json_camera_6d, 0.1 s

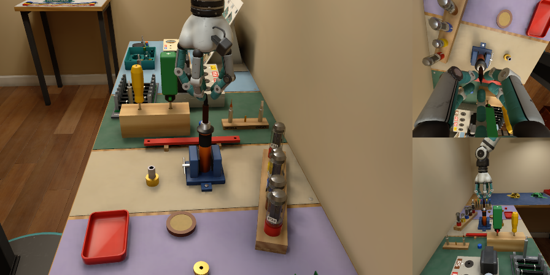R -1 -98 681, -2 84 54, -79 -34 50, 30, tips 0 -23 146, 21 -7 147, 13 18 147, -13 18 146, -21 -7 146. Base. Camera 506, 2 -84 -54
{"arm": {"position": [-0.001, -0.098, 0.681], "rotation": [-0.607, 0.417, -0.677, -0.794, -0.342, 0.502], "gripper": 0.030, "thumb": [0.000, -0.023, 0.146], "index": [0.021, -0.007, 0.147], "middle": [0.013, 0.018, 0.147], "ring": [-0.013, 0.018, 0.146], "little": [-0.021, -0.007, 0.146]}, "base": [0.000, 0.000, 0.000]}

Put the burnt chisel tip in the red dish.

{"arm": {"position": [-0.001, -0.074, 0.697], "rotation": [-0.607, 0.420, -0.675, -0.794, -0.338, 0.504], "gripper": 0.030, "thumb": [0.000, -0.023, 0.146], "index": [0.021, -0.007, 0.147], "middle": [0.013, 0.019, 0.147], "ring": [-0.013, 0.019, 0.146], "little": [-0.021, -0.007, 0.146]}, "base": [0.000, 0.000, 0.000]}
